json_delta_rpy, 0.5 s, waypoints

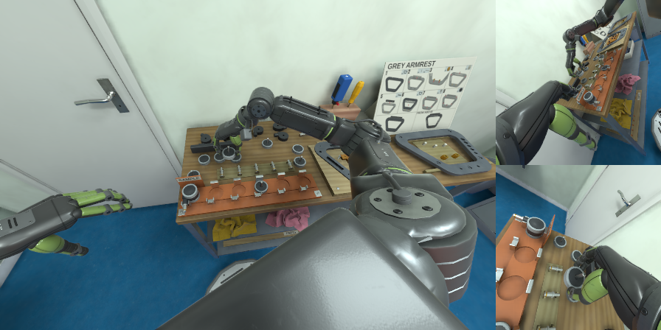R 472 -182 110, -1 -1 -100, 67 74 -1, 42, tips 15 19 124, 24 76 126, 6 76 125, -10 42 56, -22 41 51. L 335 170 196, 10 -29 -95, -33 89 -31, 96, tips 15 12 123, 21 -106 124, 4 -106 125, -13 -107 122, -28 -104 102. Base. Head -30 52. Camera 87 -37 553, 53 -31 -79, -50 -87 0

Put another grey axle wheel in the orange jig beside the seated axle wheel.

{"right": {"position": {"x": -102.3, "y": 20.0, "z": -27.8}, "rotation": {"roll": 0.4, "pitch": 0.6, "yaw": 6.3}, "grip": 0.28, "thumb": {"thumb_x": 4.2, "thumb_y": 36.6, "thumb_z": -12.1}, "index": {"index_x": -1.5, "index_y": -19.0, "index_z": -5.0}, "middle": {"middle_x": 0.4, "middle_y": -16.9, "middle_z": -6.1}, "ring": {"ring_x": 0.2, "ring_y": 1.8, "ring_z": -0.8}, "little": {"little_x": 0.7, "little_y": -0.8, "little_z": 0.6}}, "left": {"position": {"x": 0.2, "y": -0.5, "z": 0.0}, "rotation": {"roll": 0.1, "pitch": 0.0, "yaw": 0.8}}, "base": {"forward": -0.2, "left": -0.1, "turn_left": 0.0}}
